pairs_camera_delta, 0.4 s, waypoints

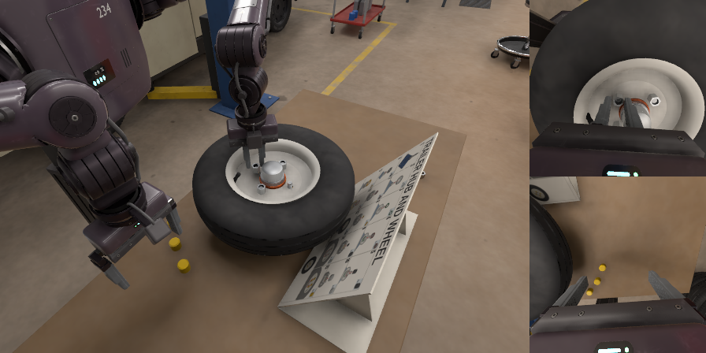R -196 131 506, 3 70 72, -55 61 -57, 110. L -25 -37 740, 4 70 71, 99 -13 8, 23. Base. Camera 664, -4 -71 -71

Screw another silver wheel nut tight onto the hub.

R: position x=+0 y=+0 z=+0 rotation rx=+0.0 ry=+0.0 rz=+0.0 | L: position x=+3 y=+5 z=+3 rotation rx=-0.5 ry=-12.3 rz=-12.3 grip=-14 | base forward=+0 left=+0 turn_left=+0.0
